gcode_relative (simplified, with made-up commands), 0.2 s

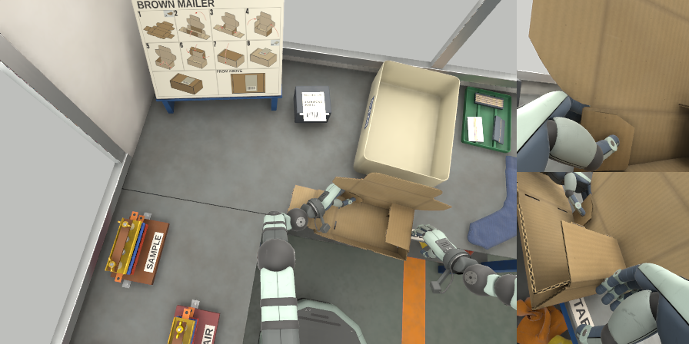R 488 -146 892, 8 3 -100, 89 45 8, 40, tips 13 14 104, 18 69 106, 3 65 105, -11 65 102. L 604 49 863, 12 -93 -35, -92 3 -39, 2, tips 14 -34 101, 18 -51 105, 3 -47 104, -11 -44 101. Base. Camera 304 301 1827, 32 6 -94, 17 -98 0

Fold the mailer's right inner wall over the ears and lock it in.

T1 G91 G1 X-0.6 Y3.6 Z-1.2 A3.5 B0.0 C-7.5 S38.2
T1 M100 (index) -2.9 -15.1 2.0
T2 G91 G1 X1.4 Y-0.6 Z-0.6 A0.2 B1.6 C0.0 S0.0
